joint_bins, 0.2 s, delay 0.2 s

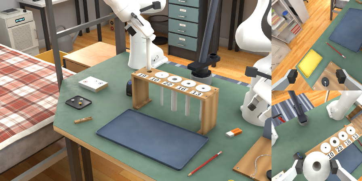R joints 47 -10 -6 133 33 75 -130, 320 -7 1017, -54 26 -80, 40 92 3, 54. L joints -40 -26 3 164 70 43 42, 401 530 946, 63 -32 -71, -64 -73 -23, 80. Camera 1183 962 1467, -56 -68 -47, -76 65 -3

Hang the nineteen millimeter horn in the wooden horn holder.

128 129 128 129 129 126 127 143 128 128 128 128 128 128 128 255
